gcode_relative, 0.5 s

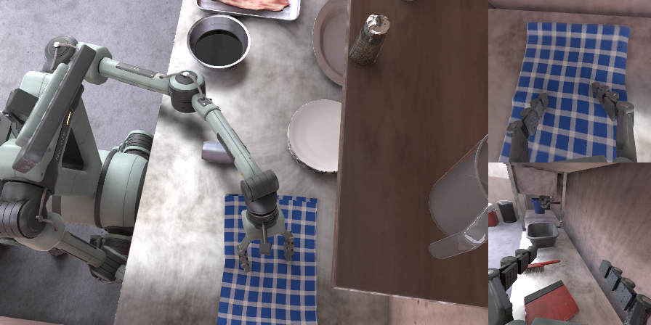R 604 -171 654, 36 88 -31, 91 -40 -10, 116. L 654 -230 919, 19 -45 -87, -93 -38 0, 88. Camera 578 -404 2013, -1 35 -94, 99 13 4

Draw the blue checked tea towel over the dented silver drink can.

T1 G91 G1 X0.0 Y0.1 Z0.0
T2 G91 G1 X-1.1 Y2.4 Z4.0 A-0.4 B0.0 C0.4 S66.4
